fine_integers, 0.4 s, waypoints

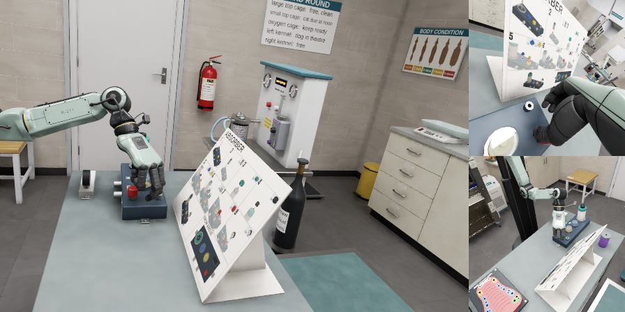R 605 234 82, -1 0 -100, 93 -36 -1, 45, tips 24 22 149, 31 86 150, 8 86 150, -13 48 80. Base. Camera 1038 -528 524, -23 92 -33, 95 29 15
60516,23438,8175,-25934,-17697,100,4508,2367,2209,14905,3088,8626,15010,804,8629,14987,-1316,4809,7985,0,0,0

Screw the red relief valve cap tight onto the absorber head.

61557,21491,8161,-25937,-17706,83,3777,1942,2991,14794,3083,8609,15025,800,8587,14994,-1319,4808,7997,-7,0,-5
